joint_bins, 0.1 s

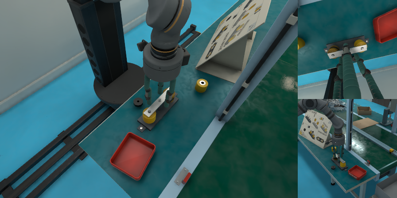R joints 26 5 48 93 -12 46 -73, 554 -282 822, 0 0 -100, 50 -87 0, 50. Torso joints 732. Camera 742 -566 1299, -36 45 -82, 77 64 1

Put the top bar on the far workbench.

128 128 128 127 128 129 128 62 128
